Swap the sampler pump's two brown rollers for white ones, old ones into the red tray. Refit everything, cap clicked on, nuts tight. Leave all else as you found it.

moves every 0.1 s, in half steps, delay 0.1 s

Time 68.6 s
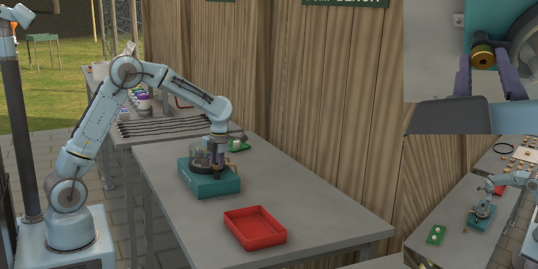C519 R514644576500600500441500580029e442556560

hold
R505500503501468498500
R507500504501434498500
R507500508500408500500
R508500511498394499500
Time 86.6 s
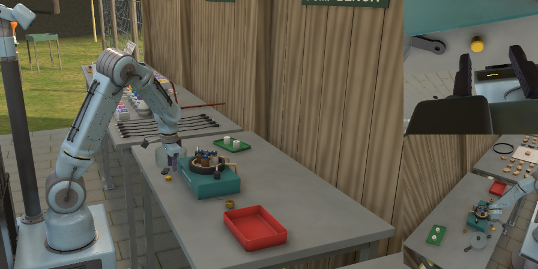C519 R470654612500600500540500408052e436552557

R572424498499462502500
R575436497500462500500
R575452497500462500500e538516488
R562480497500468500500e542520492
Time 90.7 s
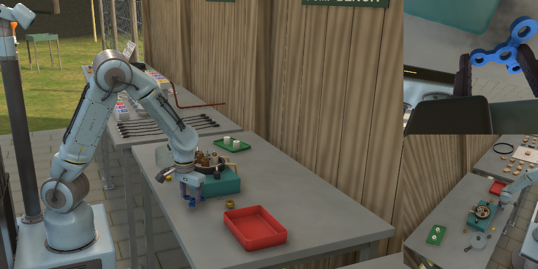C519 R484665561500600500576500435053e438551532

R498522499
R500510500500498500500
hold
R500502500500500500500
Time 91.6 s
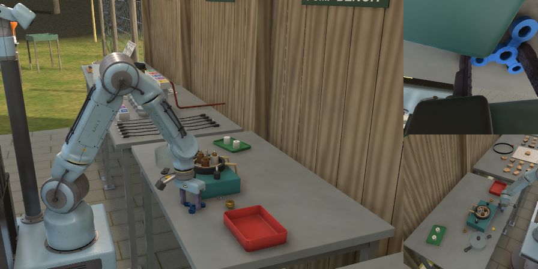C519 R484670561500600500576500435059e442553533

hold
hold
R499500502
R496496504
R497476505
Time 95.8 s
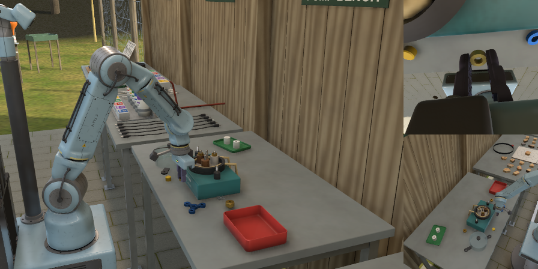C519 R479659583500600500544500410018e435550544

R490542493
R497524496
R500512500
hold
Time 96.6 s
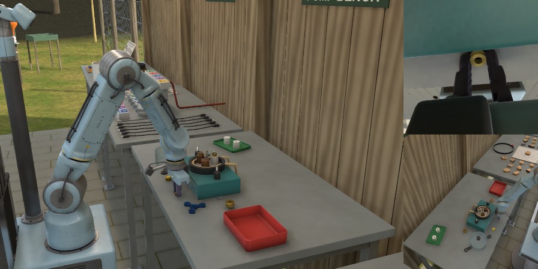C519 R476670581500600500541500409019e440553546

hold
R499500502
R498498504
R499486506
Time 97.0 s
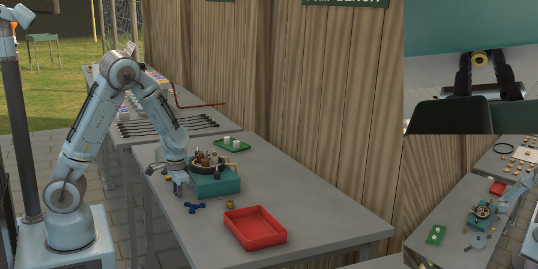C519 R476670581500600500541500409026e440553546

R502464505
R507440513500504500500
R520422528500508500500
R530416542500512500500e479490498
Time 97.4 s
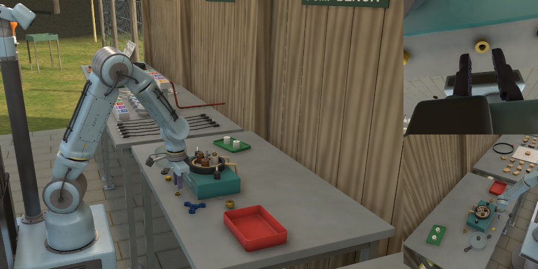C519 R477660583500600500539500408026e435550545

R539418555500514500500
R545426563500518500500
R547434571500520500500
R551446572500520500500
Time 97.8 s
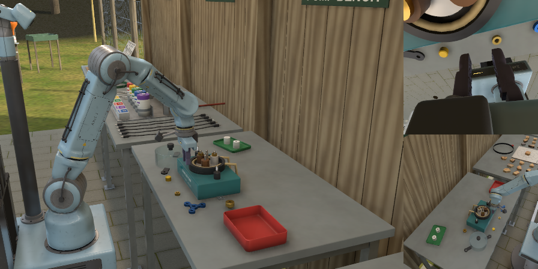C519 R485642596500600500528500404026e433549547

R551464572500520500500
R545488563500518500500
R533516546500512500500
R520534523500506500500
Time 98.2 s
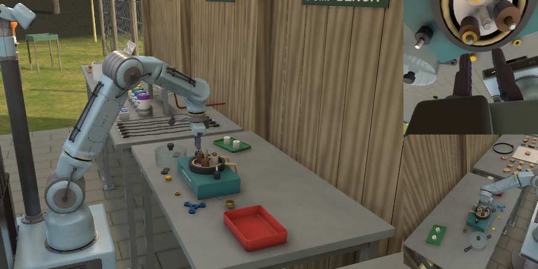C519 R495636610500600499515499401026e441554554

R509542509
R500532500503500499495
R500516496
R500504496500500500500
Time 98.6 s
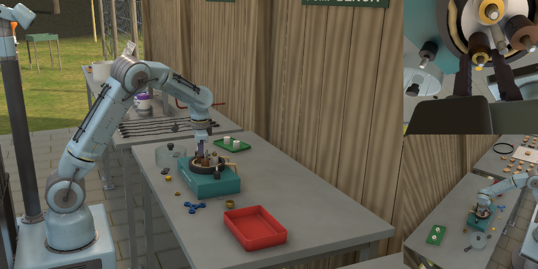C519 R497644611500600500513500401022e446558557

hold
R500500500
R500498500500500500490
hold
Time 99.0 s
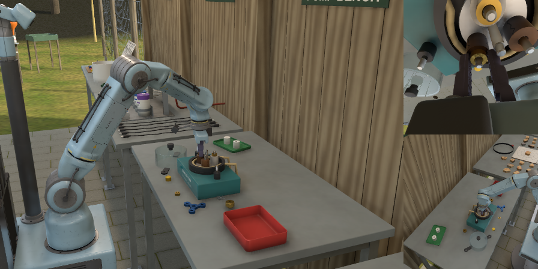C519 R497644611500600500513500401019e446558557

R500500500
hold
hold
hold
R500484500
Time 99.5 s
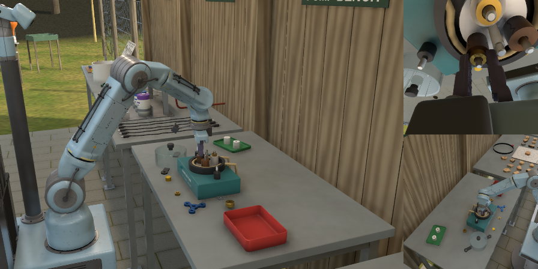C519 R497644611500600500513500401018e446558557

R498466499
R495456497
R491458496
R479474487500498500500
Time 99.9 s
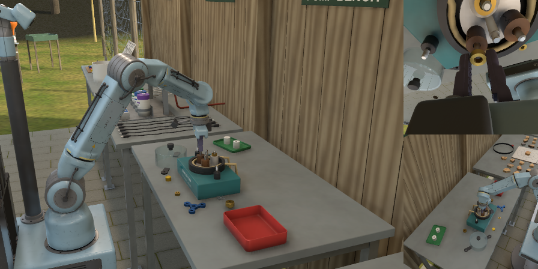C519 R497638611500600500513500401018e443556556

R463498479500496500500
R448528470500494500500
R438554462500492500500
R437570461500494500500
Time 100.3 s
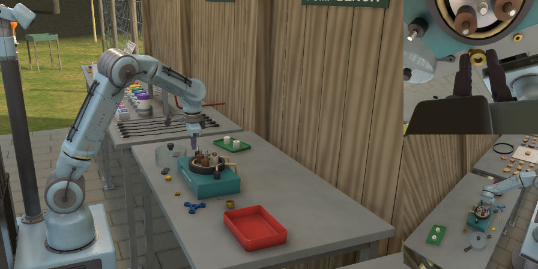C519 R489637607500600500516500401018e437552553

R439578465500494500500e492496489
R446584469500494500500
R454586472500494500500
R465576480
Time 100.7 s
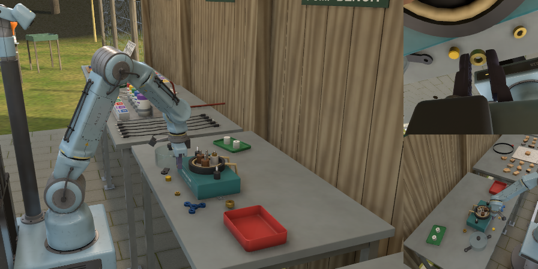C519 R476654599500600500521500402018e434551551

R479562487499498502500
R490544493
R498526499
R500512500
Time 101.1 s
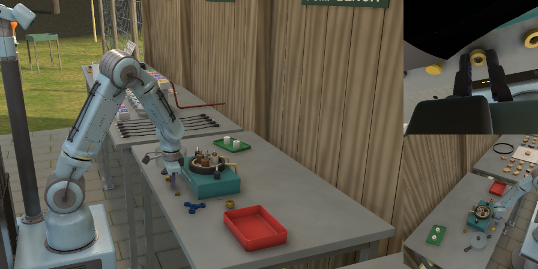C519 R471668596499600500523500403018e439554554

R500504500
hold
hold
R500500500500500500510
R500500500500500500507
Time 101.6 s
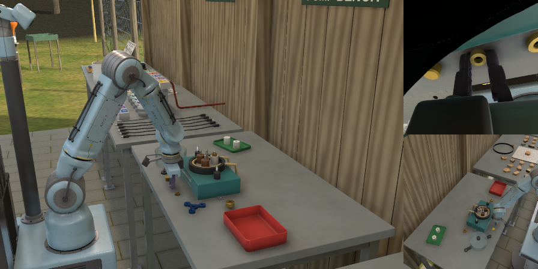C519 R471669596499600500523500403018e440554554

hold
hold
hold
R500498504
R500488504
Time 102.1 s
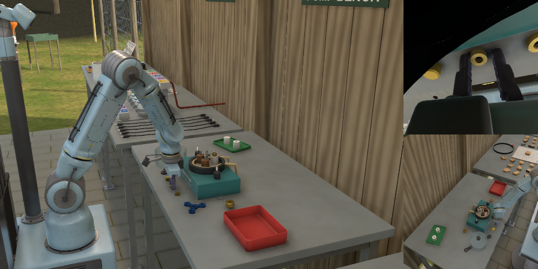C519 R470669596499600500523500403026e440554554

R501470503
R506448501500498500510
R518428504500494500500
R533418505500488500500
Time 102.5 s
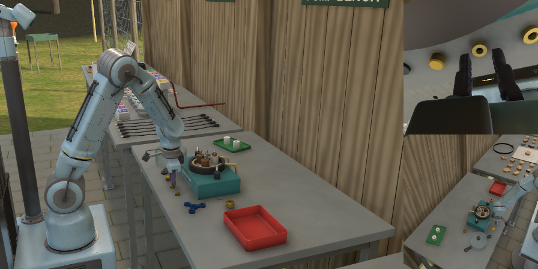C519 R471663597499600500523500403028e437552552

R550420507500482500500
R565430508500478500500
R578442510500476500500
R582460510500474500500
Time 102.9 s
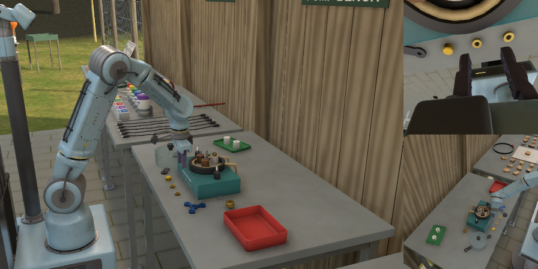C519 R481646598500600500535500406036e433550549

R578480510500476500500e555526498
R559500507500480500500
R536518504500488500500
R516530504
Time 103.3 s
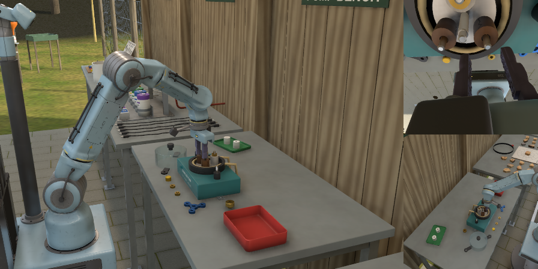C519 R497641600499600500551500414036e444555548

R506536501
R501528498500500500495
R502512496
R502502496
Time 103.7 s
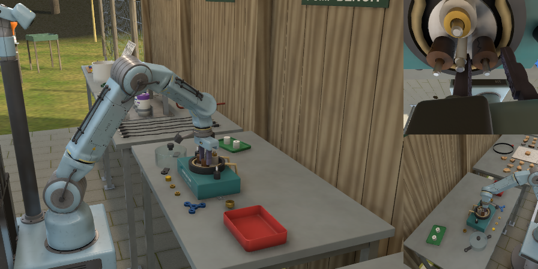C519 R499647600499600500552500415035e448558549

hold
R500500500501500498490
hold
R500500500500500500500
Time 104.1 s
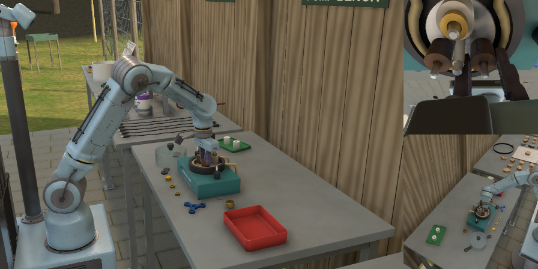C519 R500647600500600500552500415029e448557549

hold
hold
R500500500500500500490
hold
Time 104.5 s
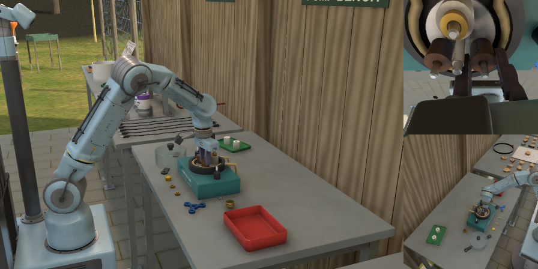C519 R500647600500600500552500415028e448557549

hold
R500482500
R500462500
R498450499
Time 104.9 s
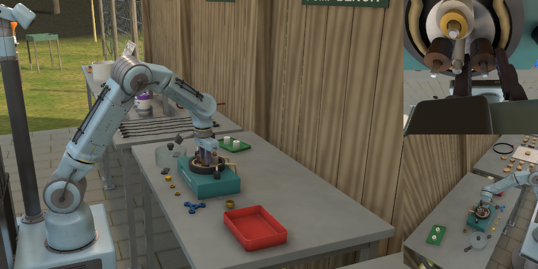C519 R500646600500600500552500415028e447557549

R500450500
R501446498
R503444495
R509446478500502500500
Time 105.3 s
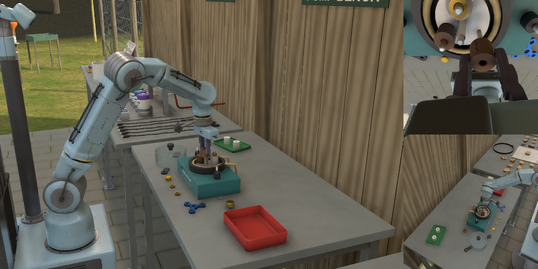C519 R500635599500600500552500415028e443554548

R518452460500504500500
R530468437500508500500
R538484416500510500500
R541500409500510500500
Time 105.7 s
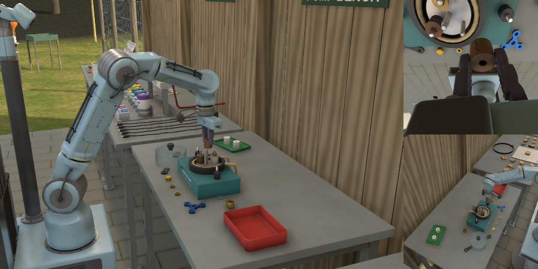C519 R504625591500600500549500413028e439552544

R543512405500510500500e514506462
R542522407499512502500
R542526407500512500500
R542528411500510500500
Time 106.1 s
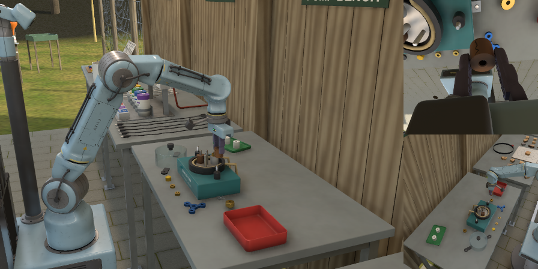C519 R513627570499600500542500409028e442553537

R540530411498510499500
R540534411498510499500
R539536412500510500500
R542538411500510500500
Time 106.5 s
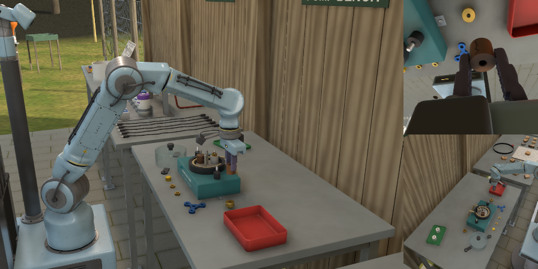C519 R522634551500600500535500406028e447556530

R541538413500510500500
R539538414500510500500e532530458
R539542414500510500500e533534456
R539542414499510497500e534536459
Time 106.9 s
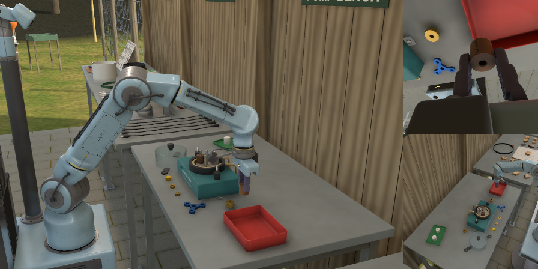C519 R530642532499600500528500404028e454562522

R537538422499510497500
R530530437500508500500
R519522458
R508512479500502500500
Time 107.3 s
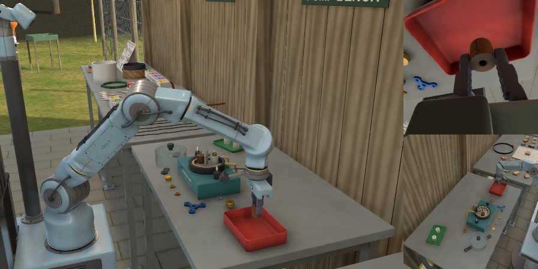C519 R538650515500600500521500402028e461570514

hold
hold
hold
R496504498
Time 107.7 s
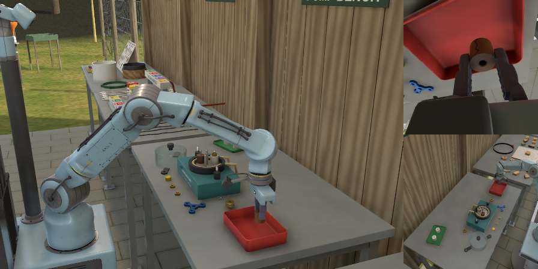C519 R539652512500600500520500402028e462572513

R491510496
R493524496
R498538499
R500544500
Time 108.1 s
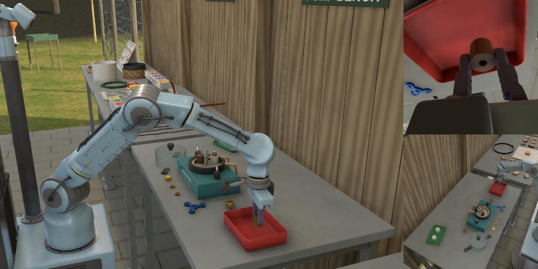C519 R538656511500600500520500402028e462572512

R500540500
R500530500
R500520500
R500508500
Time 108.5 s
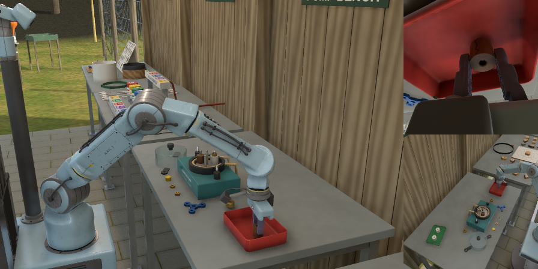C519 R538664511499600500520500402028e465575511

R500502500
hold
hold
R500500500498500499510
R500500500498500499508
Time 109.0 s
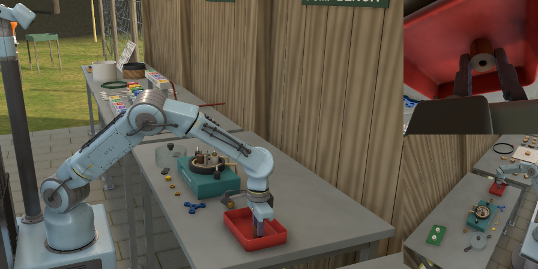C519 R538664511500600500520500402028e465575511

hold
hold
R499498502
R500498504
R499490506
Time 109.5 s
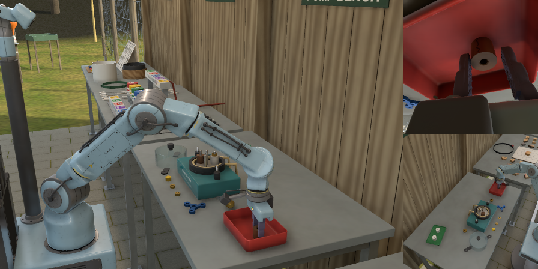C519 R538664511500600499520499402036e465575511

R500474504
R495460511
R489456526
R480452548
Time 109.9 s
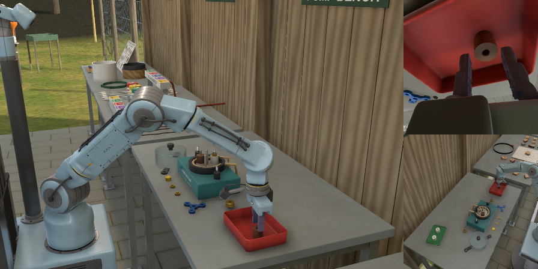C519 R537659513500600499520499402036e463572513

R472446569500502500500
R466442581
R465444583502504501500
R466448586
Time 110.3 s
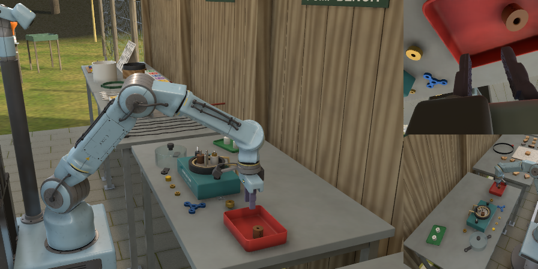C519 R532648527500600499519499402036e456564520

R464450585500502500500e465472534
R465452588500502500500e468474533
R464454589e470478537
R463458591500502500500e472480538
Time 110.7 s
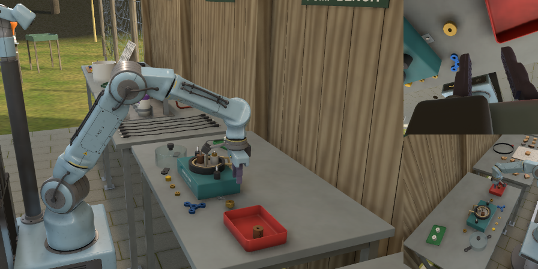C519 R524636545500600500517500401036e448557528

R461460590500504500500
R463462591
R465468592
R461472595500502500500
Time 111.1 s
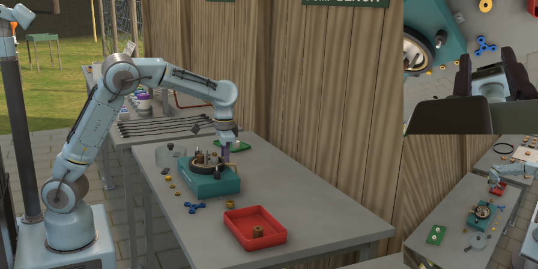C519 R516627565500600500515500401036e442553537

R461474595500504500500
R461482595
R461492597502502501500
R461504597500502500500
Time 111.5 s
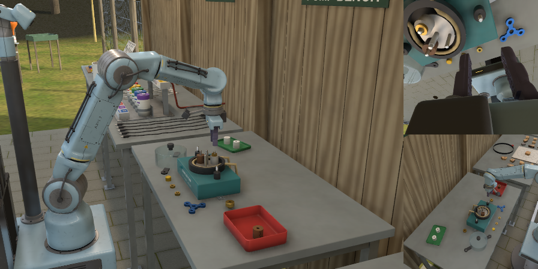C519 R508622586500600500513500401036e439552545

R464520594500502500500
R467542584500502500500
R474564565502502501500
R482578545502502501500e530522521
